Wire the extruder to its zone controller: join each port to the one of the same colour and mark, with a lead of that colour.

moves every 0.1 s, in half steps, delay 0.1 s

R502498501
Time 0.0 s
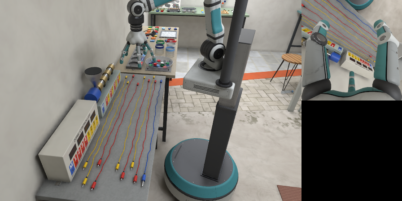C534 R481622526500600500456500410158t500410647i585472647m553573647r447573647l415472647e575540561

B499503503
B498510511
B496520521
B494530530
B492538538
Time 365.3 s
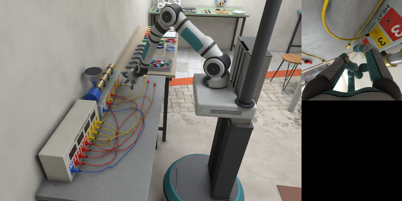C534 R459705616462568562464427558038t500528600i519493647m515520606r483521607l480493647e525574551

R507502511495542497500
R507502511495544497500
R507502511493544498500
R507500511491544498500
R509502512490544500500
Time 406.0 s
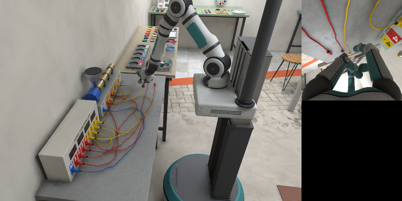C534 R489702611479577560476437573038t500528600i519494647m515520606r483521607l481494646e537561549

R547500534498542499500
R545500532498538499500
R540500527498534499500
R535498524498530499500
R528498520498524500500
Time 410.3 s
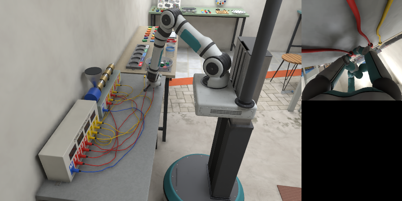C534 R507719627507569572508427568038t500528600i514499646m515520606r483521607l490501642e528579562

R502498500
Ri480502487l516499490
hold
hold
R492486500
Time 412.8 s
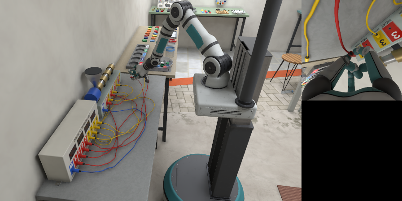C534 R465704624433571523433430522038t500528600i514499646m515520606r483521607l490500642e541574570

R462524497500462498500
R465530498500470500500
R469532499500480500500
R473530500500488500500
R484520500500494500500
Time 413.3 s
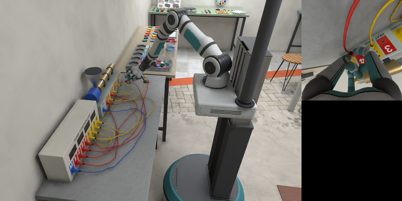C534 R454712623431572503428431503038t500528600i514499646m515520606r483521607l490500642e536586576

R491510498
hold
hold
hold
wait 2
R498494500
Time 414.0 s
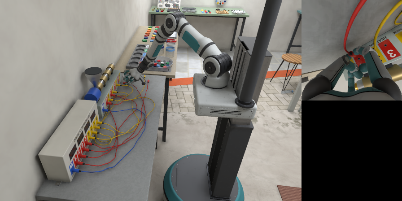C534 R452715623431572502428431502038t500528600i514499646m515520606r483521607l490500642e535588576

R492490500
R484484500500498500500
R478482501
R476484504500498502500
R478490503
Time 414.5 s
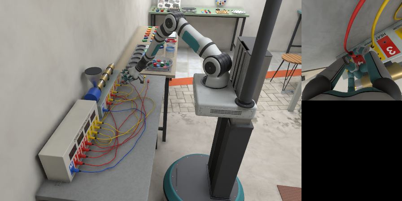C534 R448712624431572502428431501038t500528600i514499646m515520606r483521607l490500642e534588575

R482496500
R487498499
R492496500
R492496500
R492496500
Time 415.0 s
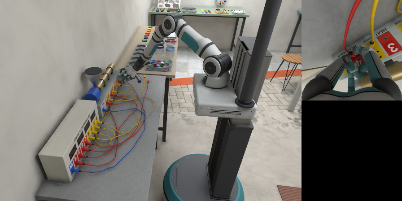C534 R444711625430572501428430501038t500528600i514498646m515520606r483521607l490499642e532589575

R492496502
R494496501
hold
hold
R492496500
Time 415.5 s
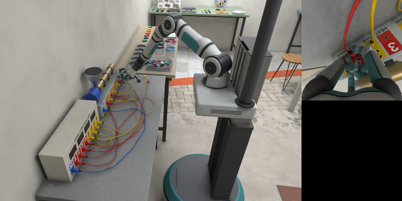C534 R443711625430572501428430501038t500528600i515496646m515520606r483521607l490498642e532589575

R488496501
R486494501
R486494501
hold
hold
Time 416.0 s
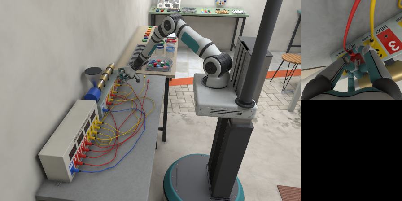C534 R442711625430572501428430501037t500528600i515495646m515520606r483520607l491497642e532590574

hold
R498498500
R502498500
R506498499
R508498498l515501490
hold
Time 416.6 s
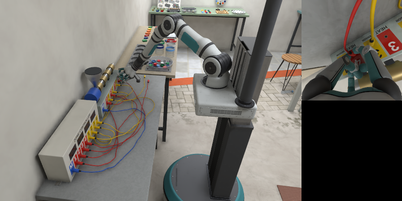C534 R442711625430572501428430501038t500528600i515497646m515520606r483521607l490498642e532589574

hold
Ri498500497l497498499
Ri510497500l490497500
hold
Ri510496499l490497499
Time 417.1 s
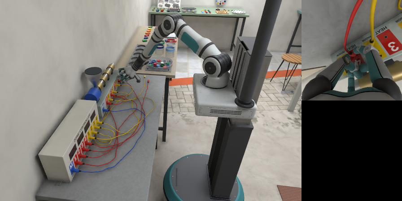C534 R443711625430572501428430501038t500528600i521496645m515520606r483521607l484497641e532589574

Ri503498501l492497502
Ri498499501l497498504
Ri495500502l503499503
Rl504500503
Rl503500502
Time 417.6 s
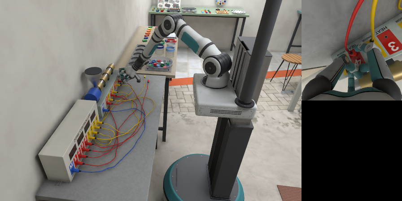C534 R443711625430572501428430501038t500528600i521494647m515520606r483521607l480494645e532589574

hold
hold
R514488497
R528478495500504500500
R549466496500514502500
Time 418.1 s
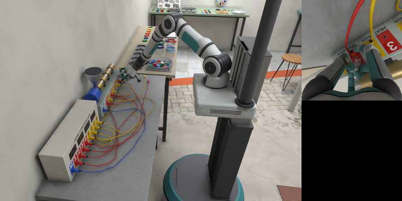C534 R446709625430572502428430502038t500528600i520494647m515520606r483521607l481494646e534586574

R561460497499524506500
R557470498500532508500
R548484501502536510500
R538492503502538508500
R536494505501540506500
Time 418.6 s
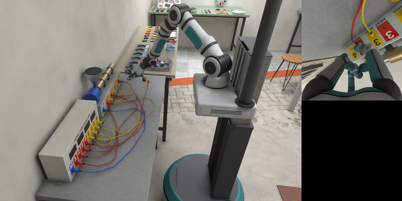C534 R460703626429566524437425522038t500528600i520494647m515520606r483521607l481494646e540575570

R536496505503540505500
R536496505503542503500
R534496506502544501500
R536498505500544500500
R537498507498544499500
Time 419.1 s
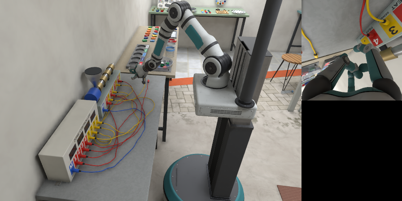C534 R469702628442564551452423543038t500528600i520494647m515520606r483521607l481494646e538571564

R537496509497546497500
R537498507497546497500
R537500507495544495500
R537498507493544496500
R537498507491544496500
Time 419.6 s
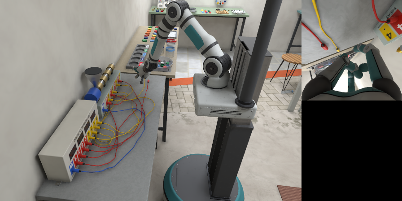C534 R480702631470569566472427562038t500528600i520494647m515520606r483521607l481494646e535569559

R535500508489544497500
R533500510487542497500
R532500506487538497500
R530500505487534499500
R524500504489528499500
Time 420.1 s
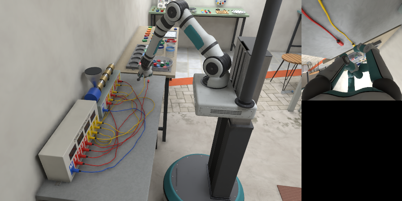C534 R489703633496577564496436577038t500528600i520494647m515520606r483521607l481494646e535569558

R519500503492522500500
R513500503494516499500
R511500501496512499500
hold
R504498501
